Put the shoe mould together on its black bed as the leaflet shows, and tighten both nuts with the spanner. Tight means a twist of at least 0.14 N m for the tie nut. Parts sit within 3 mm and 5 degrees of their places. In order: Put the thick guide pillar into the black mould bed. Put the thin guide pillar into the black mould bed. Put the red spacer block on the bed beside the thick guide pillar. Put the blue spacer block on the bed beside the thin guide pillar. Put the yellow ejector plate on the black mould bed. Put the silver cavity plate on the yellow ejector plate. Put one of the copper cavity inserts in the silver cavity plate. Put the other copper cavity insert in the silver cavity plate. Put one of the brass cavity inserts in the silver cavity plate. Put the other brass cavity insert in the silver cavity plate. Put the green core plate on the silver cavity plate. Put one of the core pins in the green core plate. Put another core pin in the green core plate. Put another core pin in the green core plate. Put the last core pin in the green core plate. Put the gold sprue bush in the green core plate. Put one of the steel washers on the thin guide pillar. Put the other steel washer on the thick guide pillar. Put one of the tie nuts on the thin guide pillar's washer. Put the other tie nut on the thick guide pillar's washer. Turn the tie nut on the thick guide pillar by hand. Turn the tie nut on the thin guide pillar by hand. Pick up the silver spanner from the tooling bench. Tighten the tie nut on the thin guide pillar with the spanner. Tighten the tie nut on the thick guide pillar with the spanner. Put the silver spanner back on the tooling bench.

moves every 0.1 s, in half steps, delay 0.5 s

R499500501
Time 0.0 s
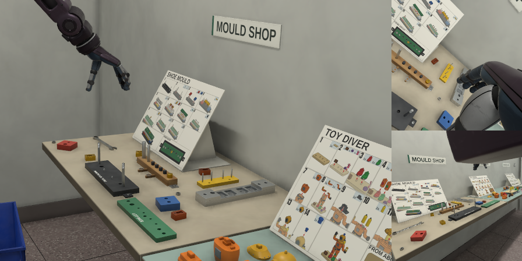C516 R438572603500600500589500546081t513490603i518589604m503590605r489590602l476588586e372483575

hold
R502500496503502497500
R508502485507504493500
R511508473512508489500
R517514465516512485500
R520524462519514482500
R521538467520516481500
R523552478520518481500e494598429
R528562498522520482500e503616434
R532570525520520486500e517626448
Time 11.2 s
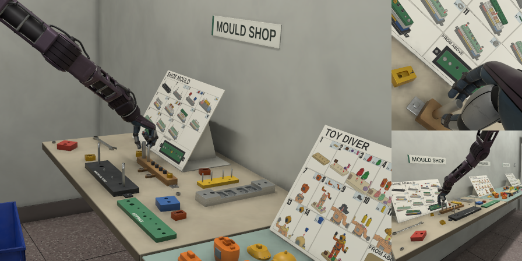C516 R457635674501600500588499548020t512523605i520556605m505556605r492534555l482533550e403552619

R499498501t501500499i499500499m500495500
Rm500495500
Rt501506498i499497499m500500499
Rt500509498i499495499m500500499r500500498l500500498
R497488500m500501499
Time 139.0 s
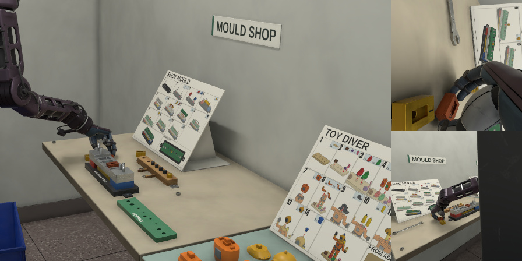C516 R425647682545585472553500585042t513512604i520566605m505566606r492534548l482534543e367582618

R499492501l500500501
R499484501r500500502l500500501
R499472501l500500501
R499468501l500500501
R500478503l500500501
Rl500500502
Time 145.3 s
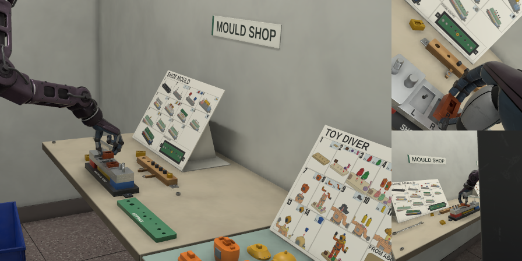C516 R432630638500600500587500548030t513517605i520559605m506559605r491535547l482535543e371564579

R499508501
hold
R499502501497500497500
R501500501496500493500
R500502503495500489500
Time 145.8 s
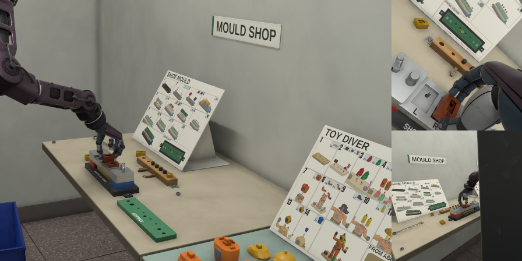C516 R433633638493600503586505550030t513517605i520559605m506559605r491535547l482535543e375562579

R496504504492500486500
R496504504493500487500
R496504504495500491500
R497504503
hold
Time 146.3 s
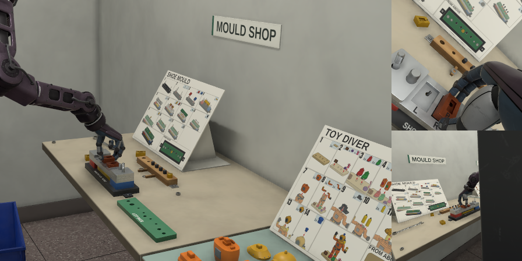C516 R433634638499600500586501551030t513517605i520560605m506559605r491535547l482535543e373564580

hold
hold
R499500501t500505499i500498500m500498499
Rt500501500i500499500m500499500
Rt500498500i500502500m500502500
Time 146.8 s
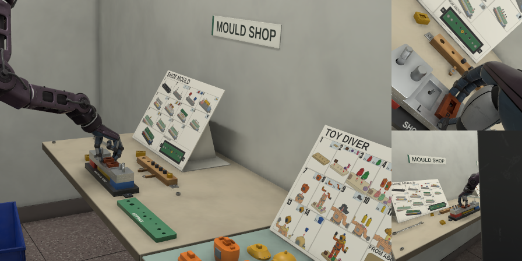C516 R433635639504600497586498551030t513517605i520560605m506559605r491535547l482535543e369567582

Rt500496500i500504500m500504500
Rt500495500i500505500m500505500
Rt500497500m500505500r500500501l500500501
Rt500499500
Rr500499505l500498504
R500494503r500499503l500499503
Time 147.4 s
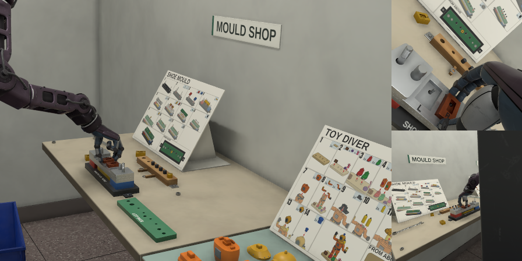C516 R433635638504600497586498551034t513515605i520562605m506561605r491535547l482535543e369567582

R500482503l501498503
R500470503r500500502l501499502
R500462503l501499502
R499468501
R500482500r500500502l500500501
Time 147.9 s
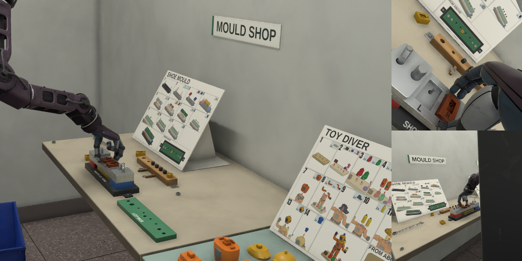C516 R433634639504600497586499550041t513512605i520565605m506566605r491534551l481533546e369566582

Rl500500501
R500500503
Rr500500501
Rl500501501
hold
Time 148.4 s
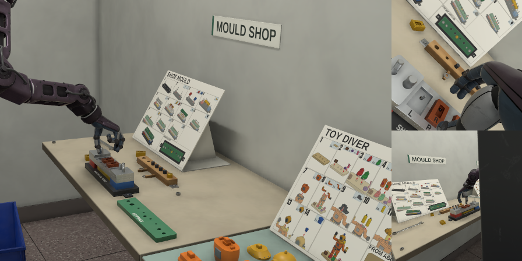C516 R433628638504600497586498551041t513512605i520565605m506566605r491534553l482532549e370564579

B500497504
B499487516
B497474531
B497462545
B497455553
B497454556
B497458551
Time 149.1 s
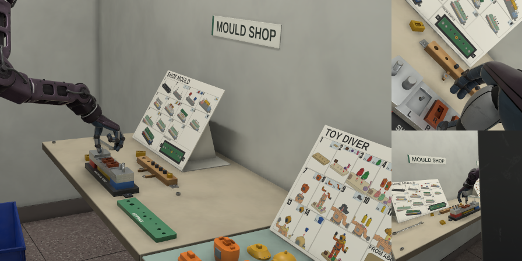C516 R433628639504600496586498551041t513512605i520565605m506566605r491534555l482533550e372564578

B497466541
B498478527
B499491512
hold
hold
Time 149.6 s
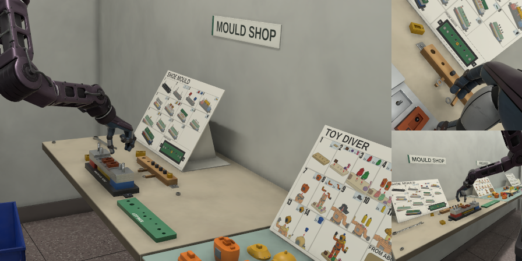C516 R445628639504600498575498566041t513512605i520565605m506566605r491534555l482533550e396564569

hold
hold
hold
hold
hold
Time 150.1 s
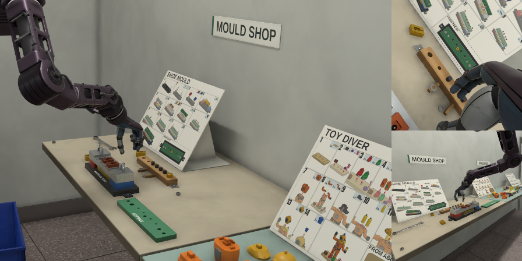C516 R448628641505600498571498571041t513512605i520565605m506566605r491534555l482533550e403564567

hold
R493500510500486500500t500498500i499503500m500502500
R485500517500468500500
R477500525500450500500
R469500532501438501500i500501500
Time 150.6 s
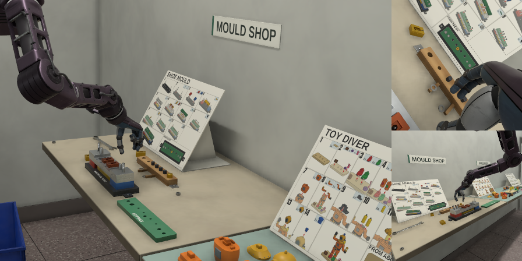C516 R449628640505600498571498571041t513512605i520565605m506566605r491534555l482533550e403564567

R463500537500428503500
R462500538500424503500
R462500538500424503500
R463500537500422503500
R463500537499422501500e562476560
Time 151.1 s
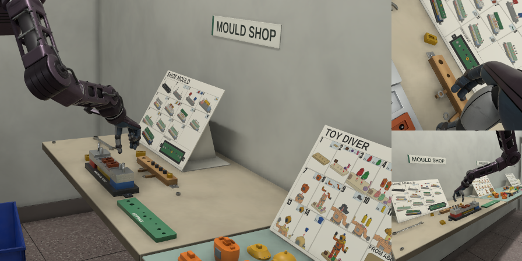C516 R445628644505600499550498587045t513510605i519568605m506568605r491534555l482533550e413558566

R462498538499422501500e539496559
R458498540500420503500
R459498541500420503500
R459500541499422501500
R461500540500422500500
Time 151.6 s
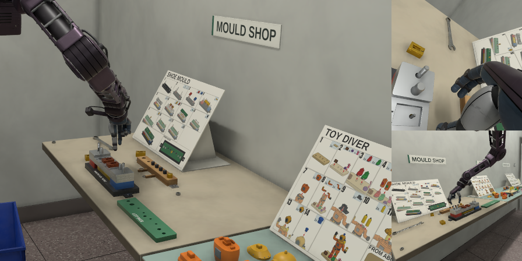C516 R436628654503600501484499599045t513510605i520568605m506568605r491534555l482533550e434548578

R461500540500422500500
R461500540497422500500
R461500540497422500500
R461502540497422500500e494508602
R459510538499422499500e494496610
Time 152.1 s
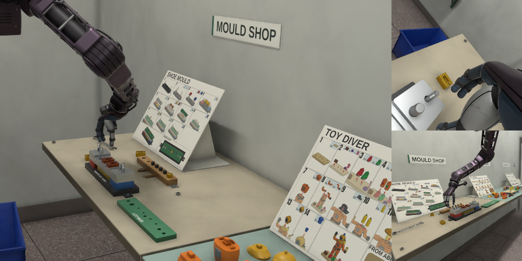C516 R426628664501600502424500565045t513510605i520568605m506568605r491534555l482533550e438553595

R461520537499426499500e489488614
R469538529499444499500e480492601
R481552518499464499500e469506575
R491538508500482500500e475510540
R496516501
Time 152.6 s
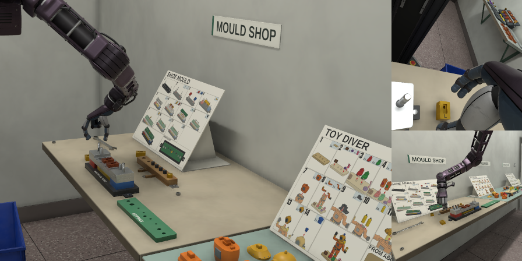C516 R416629674499600501400499501045t513510605i520568605m506568605r491534555l482533550e437556621

hold
hold
hold
R497516503
R497530503
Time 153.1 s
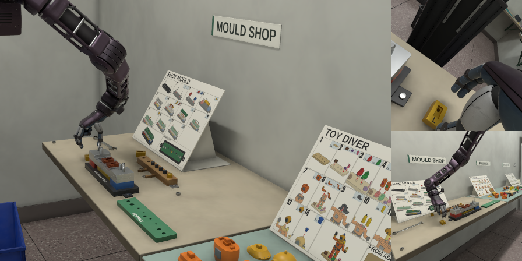C516 R411638679499600500407499464045t513510605i520568605m506568605r491534555l482533550e432556637

R497536500
R497532500
R497524500
R499516501
R499508501
